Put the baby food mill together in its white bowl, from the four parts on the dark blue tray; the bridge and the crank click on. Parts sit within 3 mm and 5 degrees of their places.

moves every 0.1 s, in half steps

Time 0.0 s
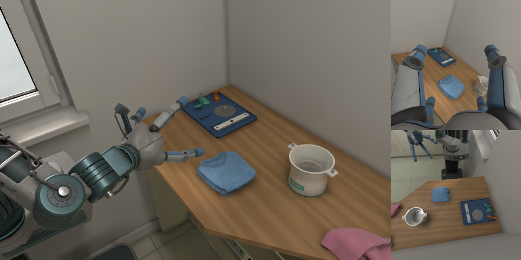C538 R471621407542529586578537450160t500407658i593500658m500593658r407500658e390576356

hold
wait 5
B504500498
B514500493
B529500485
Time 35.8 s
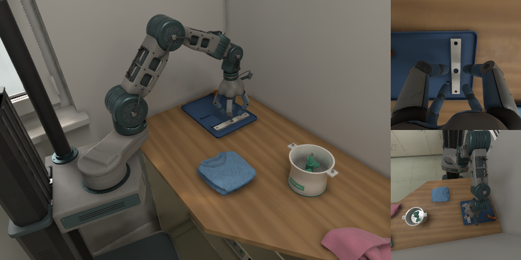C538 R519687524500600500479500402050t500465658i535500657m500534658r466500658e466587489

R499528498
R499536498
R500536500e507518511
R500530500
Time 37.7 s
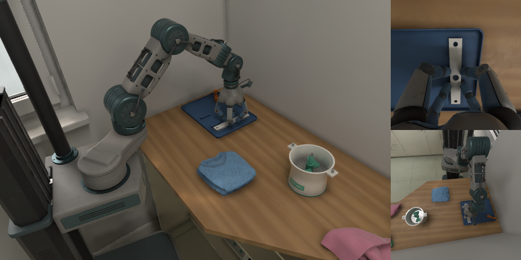C538 R519696524500600500479500402036t500472657i524500659m500528657r472500657e468591492

Ri494500499
Ri493500499
Ri492500499
hold
Ri491500498
Ri491500498
Ri491500498
Ri491500498
Ri490500498
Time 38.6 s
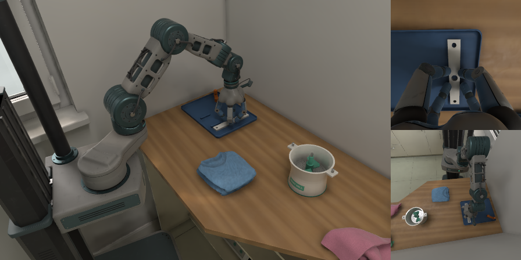C538 R519696524501600500479501402037t500472658i519500660m500528657r472500657e468590492

Ri489500497
Ri489500497
Ri488500497r500500501
Ri488500497
Rt500505498i487500494m500496499r506500498
Rt500514495i475500486m500483493r518500492
Rt500522490i464500476m500472486r530500484
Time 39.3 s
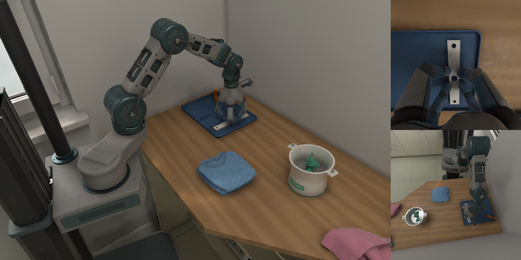C538 R519696524501600500479501402027t500472658i517500661m500518654r472500658e468590492

Rt500524488i461500472m500473484r533500481
Rm500485490
R498508499499498502500m500496498r528500484
Rm500502502r515500490
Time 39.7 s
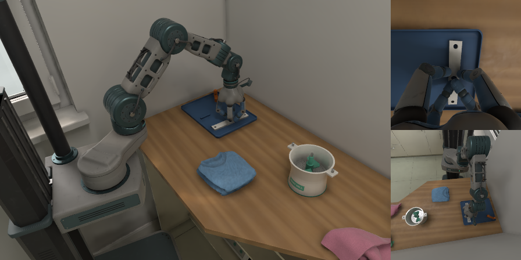C538 R519696524501600500480500402007t500473657i516500660m500499642r487500651e468590492

hold
hold
R498488501
R500464500
R503432497501496502500
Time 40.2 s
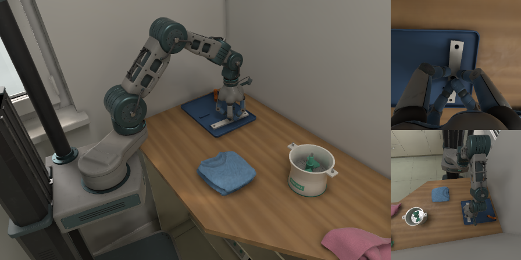C538 R519692524500600500480500402008t500472657i514500659m500499642r487500651e467589491

R506410490500490500500
R513400478502482499500i470500478m500503504r515500491
R520398466502472499500
R531408452500464500500i474500480m500508509
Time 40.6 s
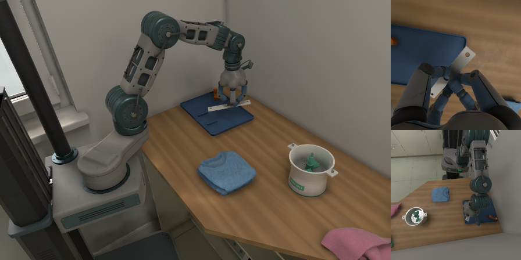C538 R521673520501600501493501400001t500472658i504500654m500492636r490500650e463582484

R536422443500462500500
R541440435500462500500
R543454430500460500500
R543468430499460498500
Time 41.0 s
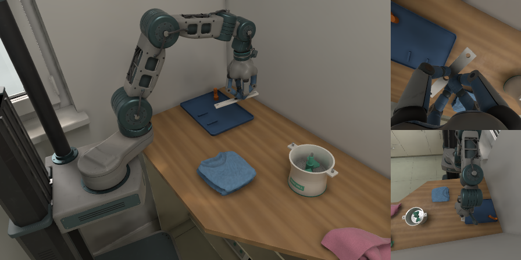C538 R529659507501600501522501402001t500471658i504500654m500491636r490500650e464578476

R543478430501460498500
R541486431501462498500
R543492430499462498500
R543498430499462498500
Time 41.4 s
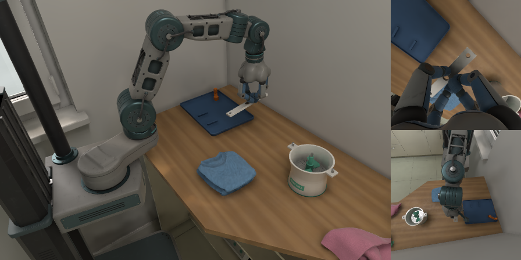C538 R537656494503600503545501411001t500471658i503500654m500491636r490500650e469578468

R543500430499462498500
R543498430499462498500
R542500433499460498500
R541502431499460496500
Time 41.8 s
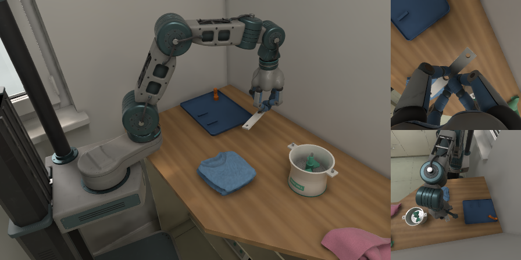C538 R546655479503600503569500427001t500471658i503500654m500491636r490500650e475579461

R543500428501462496500
R546498425501462496500
R549500422499462496500
R550500418499462496500e543520459
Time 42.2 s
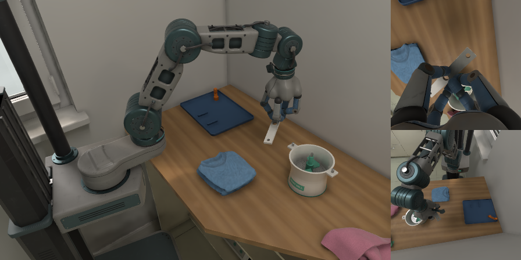C538 R557655462505600504588497453001t500471658i503500654m500491636r490500650e483581452

R551500414499462498500
R556502408499464496500
R556508408499466496500
R547514421499476498500
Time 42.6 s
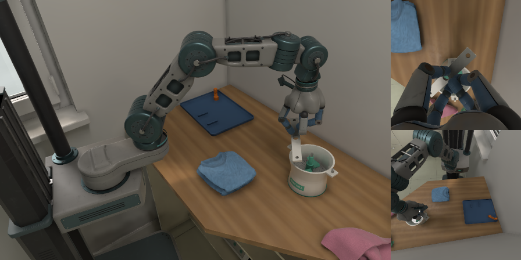C538 R568656443506600505598495478001t500471658i503500654m500491636r490500650e493587441

R538520440499486498500
R524524465
R508520485t500520491i483500488m500518514r505500497
R501510498t500516493i488500492m500522516r501500500
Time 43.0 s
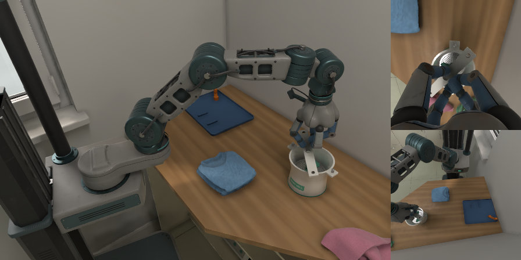C538 R574660435506600505599495485002t500471658i503500654m500491636r490500650e498591435

Rt500513495i492500495m500525517r496500502
hold
R500500500500498500500
Rm500518512
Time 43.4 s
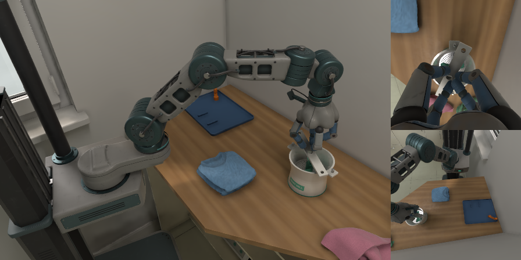C538 R574661434506600505599495484010t500470658i510500658m500500643r485500652e498591435

hold
Rt500514494i482500489m500505503r503500498
R502500499505500503500t500513495i490500494r501500500
R506500498508500506500i495500497
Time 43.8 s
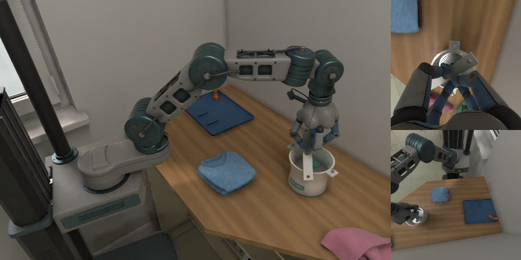C538 R574661435506600506599495485026t500471658i500500652m500516653r485500652e499592434

R511500493508502508500t500510496i494500497m500495497r505500498
R502502491508502506500t500507497i489500493m500489495r511500495e533526416
R495504489t500497504i506500506m500504505r496500505e513510441
Rm500505505
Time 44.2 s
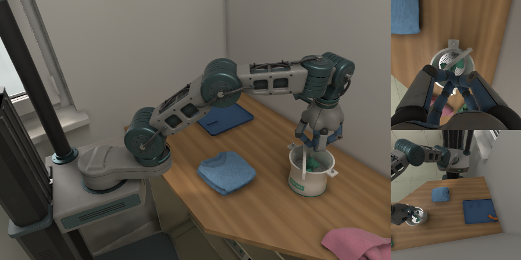C538 R575661434502600510599500484011t500484653i499500652m500515653r484500653e505597421

R495502503t500498504m500502504r498500504
Rt500503501m500497501r503500501
Rt500505500m500495500r505500500
Rt500506500m500495500r506500500
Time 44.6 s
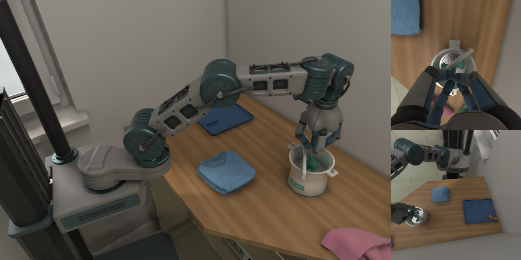C538 R575661433502599511599500484015t500483658i505500657m500517658r483500658e505596421

Rt500506500m500494500r505500500
Rt500506500m500494500r505500500
Rt500507499m500493499r506500500
R497500503498496501500t500492498i516500499m500507498r491500499e491486506
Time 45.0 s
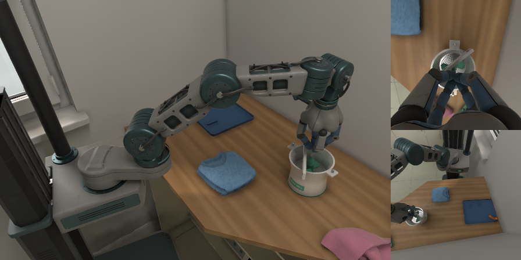C538 R575661433502599511599500484009t500486659i506500658m500515659r488500658e505596421

R487500506494488500500t500486499i520500499m500512498r485500499e474466517
R479498506489478499500t500488498
R474498505487472499500
R479498506487468499500
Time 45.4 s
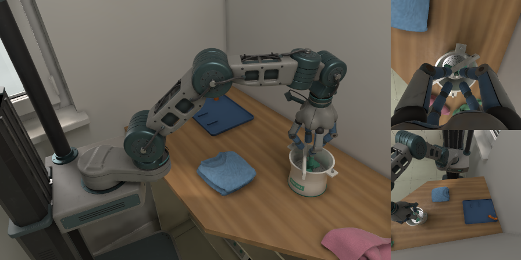C538 R571661434501600507600499495031t500474658i524500657m500525658r476500657e499590424

R483498505490464501500
R488498503492454500500
R494500502496440499500
R498500501498424501500
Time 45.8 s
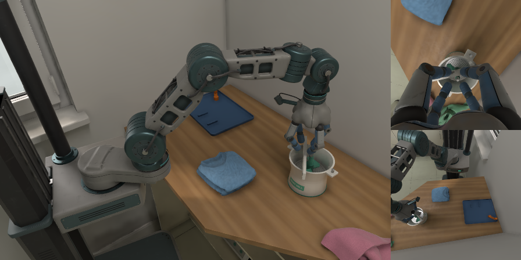C538 R568661435500600500595500532034t500473657i526500657m500526658r474500657e497588426

R500500500500408500500
R501500502500396500500
R500500500500392500500
R500500500500390500500
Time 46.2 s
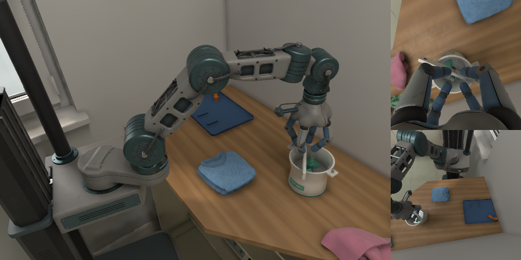C538 R568661435500600500559500581034t500473657i526500657m500526658r474500657e497589425

R500500500500392500500
R500500500500398500500
R501500502499408498500
R500500500499422498500
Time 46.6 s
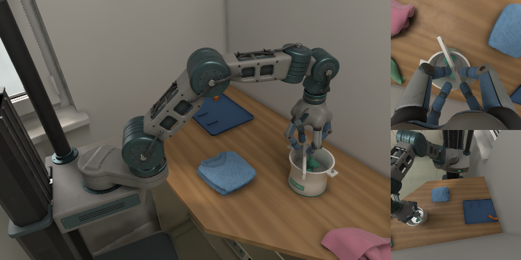C538 R568661435500600500486500599034t500473657i526500657m500526658r474500657e497590423

R500500500500444500500
R499500498500466500500
R500500500500484500500
hold
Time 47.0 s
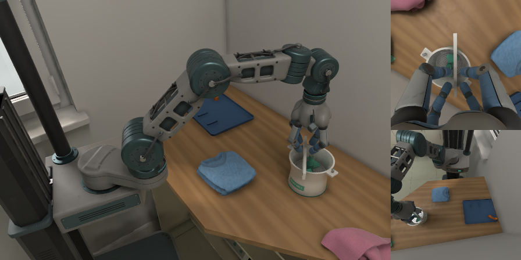C538 R568661435500600500452500588034t500473657i526500657m500526658r474500657e497590423

hold
hold
R500516500
R498532501
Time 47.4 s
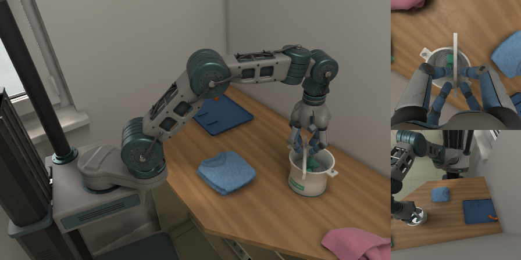C538 R568663435500600500451500587034t500473657i526500657m500526658r474500657e497590423

R500536500
R500526500
hold
R500504500
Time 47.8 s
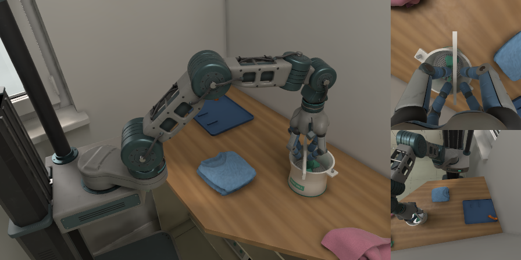C538 R568668435500600500451500587034t500473657i526500657m500526658r474500657e498591423

hold
Rt500504500i496500500m500495500r505500500
hold
Rt500504500i496500500m500495500r505500500
Rt500504500i496500500m500495500r505500500
